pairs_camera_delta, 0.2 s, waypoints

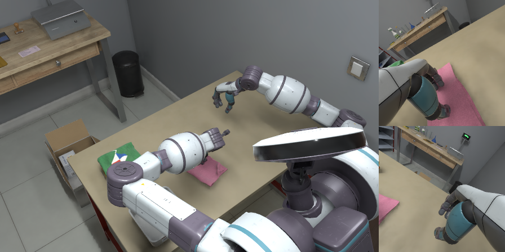R 162 -93 1703, -5 74 67, -68 -52 52, 35, tips 22 30 153, 30 86 154, 6 86 155. L 32 148 1654, 5 70 71, 76 44 -48, 52, tips 22 -22 153, 30 -95 154, 6 -95 154. Base. Camera 1307, -5 -71 -70

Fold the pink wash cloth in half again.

R: position x=+0 y=+0 z=+0 thumb thumb_x=+0 thumb_y=+0 thumb_z=+0 index index_x=+0 index_y=+0 index_z=+0 middle middle_x=+0 middle_y=+0 middle_z=+0 | L: position x=+2 y=+1 z=+0 grip=-3 thumb thumb_x=+0 thumb_y=+0 thumb_z=+0 index index_x=+0 index_y=+3 index_z=+0 middle middle_x=+0 middle_y=+2 middle_z=+0
